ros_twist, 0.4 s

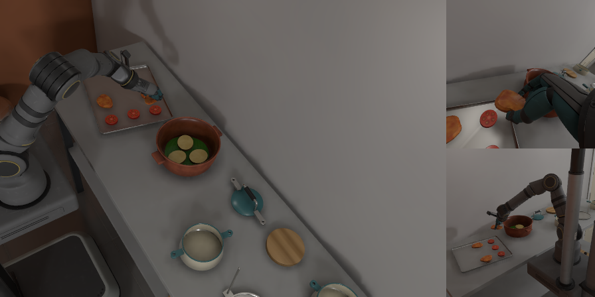R 543 120 129, 35 25 -91, 58 -81 0, 24, tips 12 13 105, 12 64 105, 5 36 61. Base. Camera 51 -738 1082, 46 44 -77, 80 -58 15

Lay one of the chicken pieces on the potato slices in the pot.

twist: {linear: {x: 0.032, y: -0.147, z: 0.023}, angular: {x: 0.00, y: 0.00, z: -0.69}}
gripper: {position: 0.021}
thumb: {thumb_x: 0.000, thumb_y: 0.000, thumb_z: 0.000}
index: {index_x: 0.000, index_y: 0.000, index_z: 0.000}
middle: {middle_x: 0.000, middle_y: 0.000, middle_z: 0.000}
cmd_vel: {linear: {x: 0.000, y: 0.000}, angular: {z: 0.000}}
